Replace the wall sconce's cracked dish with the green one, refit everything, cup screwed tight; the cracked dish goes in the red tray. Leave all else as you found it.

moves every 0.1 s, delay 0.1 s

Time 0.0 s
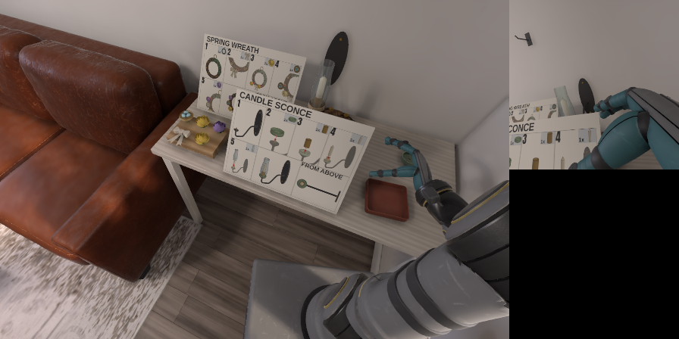C555 R577613339429539558552474581080t513490603i518589604m503590605e555545265

hold
R500497501
R500490501e499491499
R500482501e500482500
R501477500e501476501
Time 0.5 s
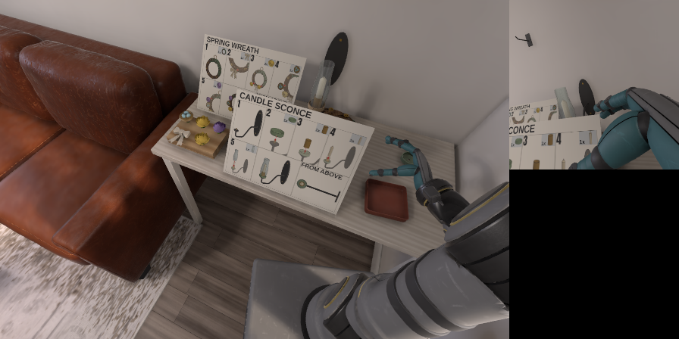C555 R577612339429539558552474581080t513490603i518589604m503590605e554545264

R501479500e502477502
R500485500e501484501
R500493501
hold
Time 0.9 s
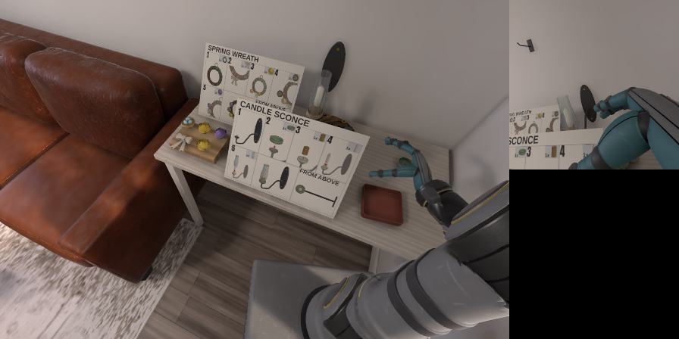C555 R577613339429539558552474581080t513490603i518589604m503590605e555545265

hold
hold
hold
B502502498
B508507493
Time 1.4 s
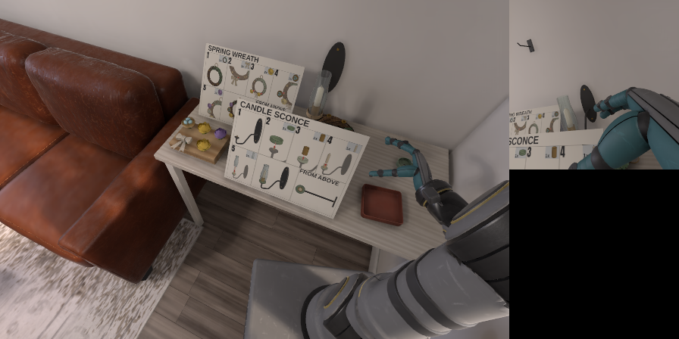C555 R577613339429539558552474581080t513490603i518589604m503590605e555545265

B516515486
B525524479
B533531472
B539537467
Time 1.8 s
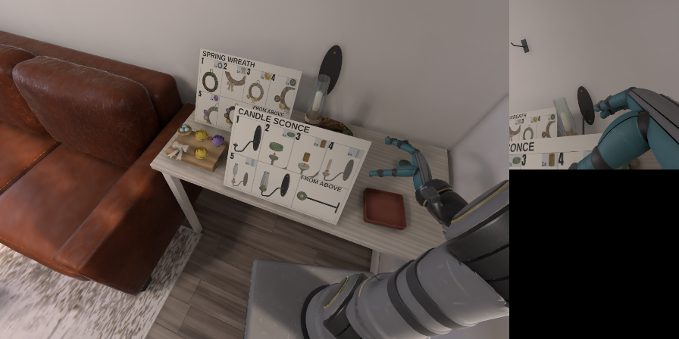C554 R577613340429539558552474581080t513490603i518589604m503590605e555545266

B544541462
B548544459
B551545457
B551546457
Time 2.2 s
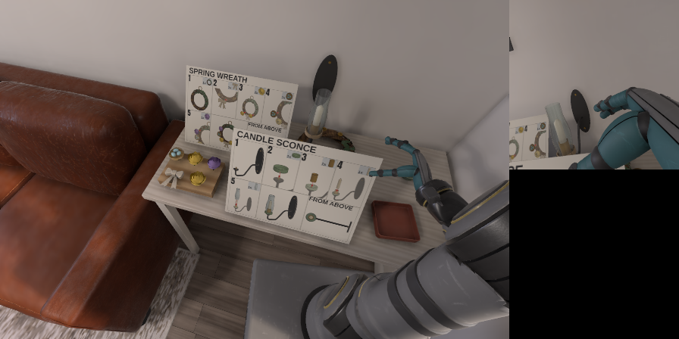C555 R577613339429539558552474581080t513490603i518589604m503590605e555545265

B549545458
B545542461
B540537465
B534532470
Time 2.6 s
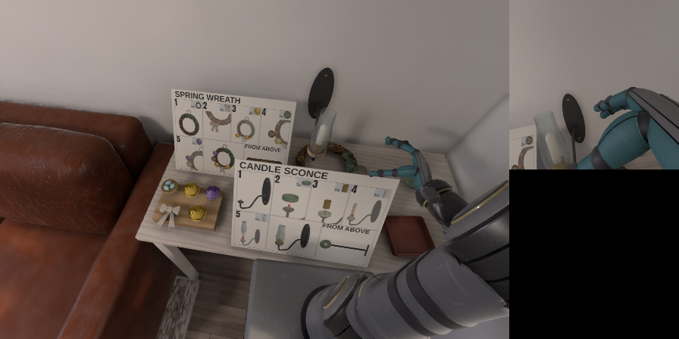C555 R577613339429539558552474581080t513490603i518589604m503590605e557544262

B527525477
B519518484
B510509492
hold
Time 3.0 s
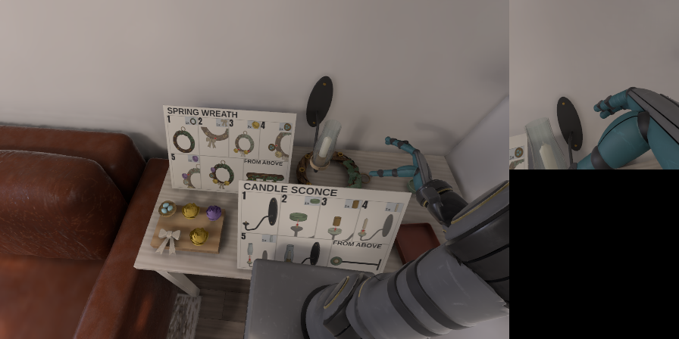C555 R577613339429540558552474581080t513490603i518589604m503590605e556544264

hold
hold
hold
hold
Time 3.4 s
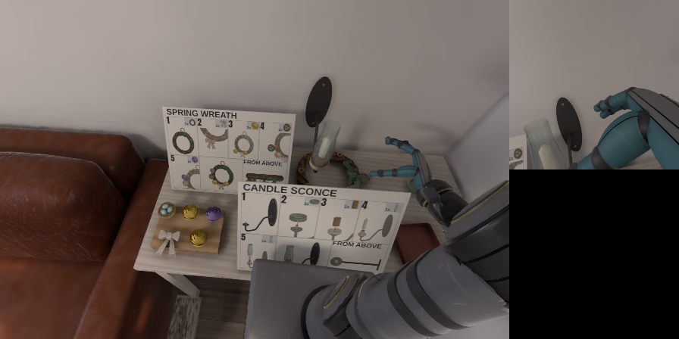C555 R577613339429539558552474581080t513490603i518589604m503590605e555545265

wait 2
R499499503499498500500
R496498509495494499500
R492497516491489497500
R489495524486485495500
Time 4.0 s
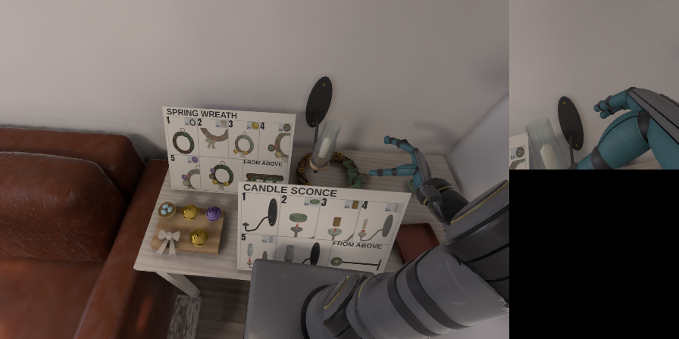C555 R577613340427541556550475583080t513490603i518589604m503590605e555545265

R487492529483483492500e495501509
R487488534481484488500e493501511
R487484537482487484500e492500510
R490480537485491482500e492500508
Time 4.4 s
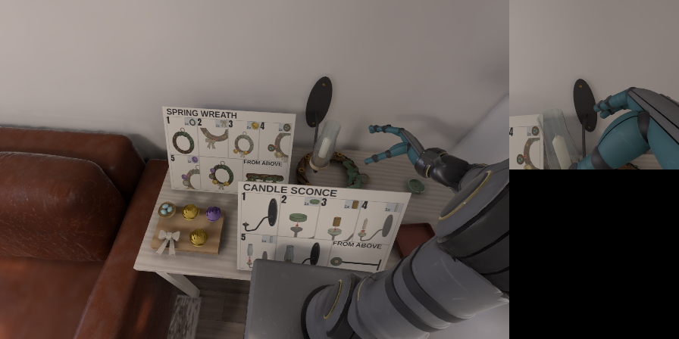C555 R572611349423556530530490595080t513490603i518589604m503590605e553545268

R492477535490495482500e492500507
R493478530494498485500e493501505
R495482522497499489500e495500503
R497490512498500494500e497500501
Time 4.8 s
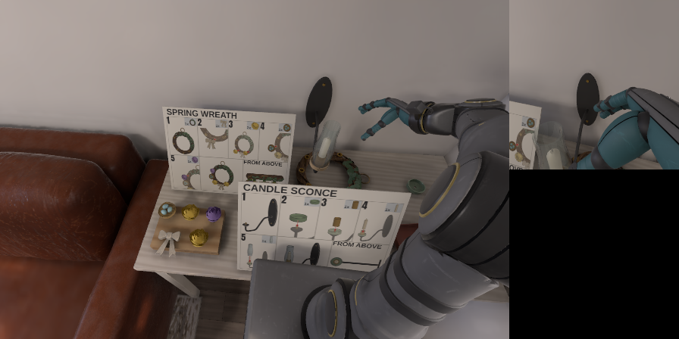C555 R569604361436575513520500598080t513490603i518589604m503590605e550545271

hold
R500499501
hold
hold
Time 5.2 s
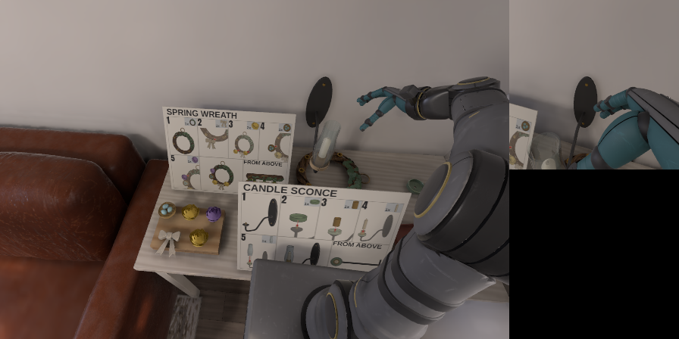C555 R568601364440579512520501598080t513490603i518589604m503590605e550545271

hold
R495510499501500500500t500505501i500495501m500494500
R488520498t500511501i500489501m500489500
R481529499t500508501i500488501m500488500
R478530502t500505500i500496500m500495500
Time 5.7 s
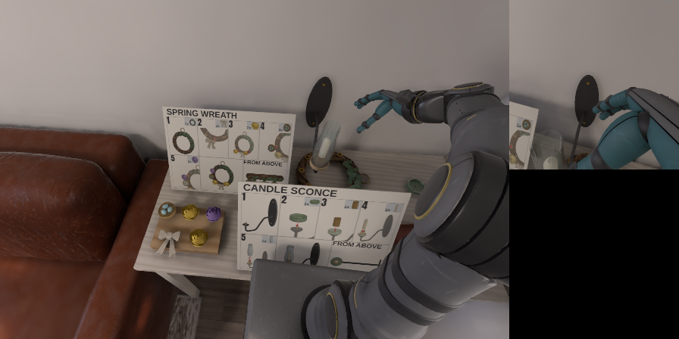C555 R566604364440579513520500598076t513495604i518583606m503584605e550545271

R477531505t500504500i500497500m500496500
R478530506i500499500m500499500
R480527505t500502500m500498500
R484521503t500503500i500499500
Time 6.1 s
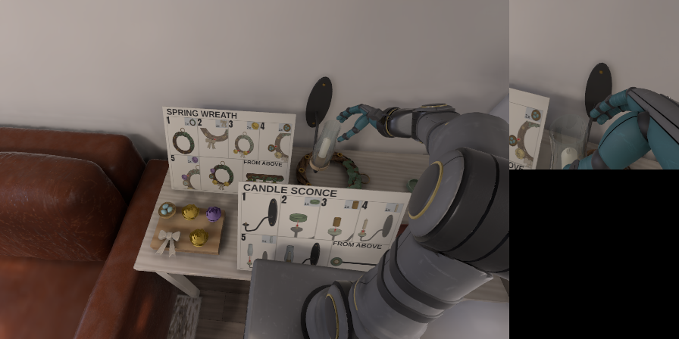C555 R558616365440579513520500598063t513501605i518577606m503577605e549545273

R490513502t500508500i500495500m500497500
Rt500502500i500499500m500499500
Rt500499500
Rt500502500i500498500m500497500
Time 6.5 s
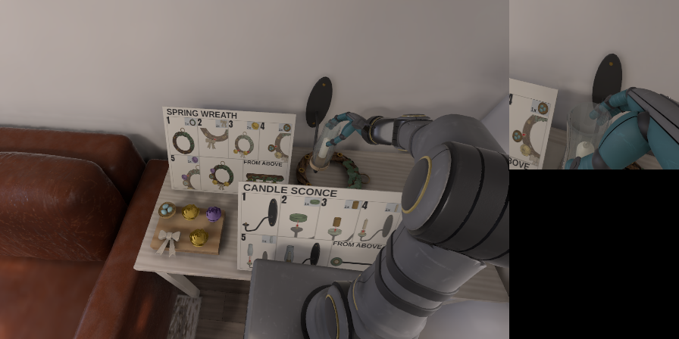C555 R554622366440579513520500598055t513506605i518574606m504575605e548546275

Rt500504500i500496500m500495500
Rm500495500
Rt500504500i500496500m500495500
R501500500t500504500i500496500m500495500
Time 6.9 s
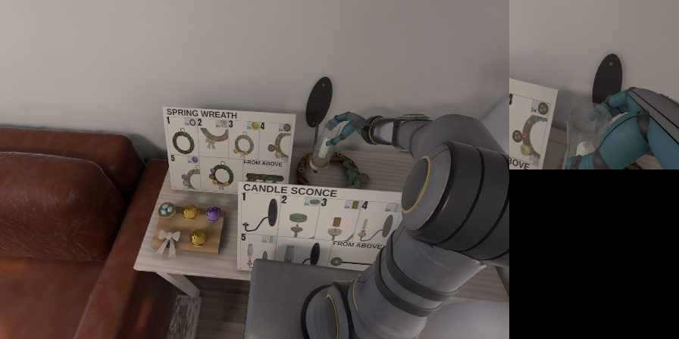C555 R553621366440579513520500598049t513509605i518571606m504570605e548546275

Rt500504500i500496500m500495500
Rt500504500i500495500m500495500
Rt500504500i500495500m500495500
Rt500499500i500495500m500499500
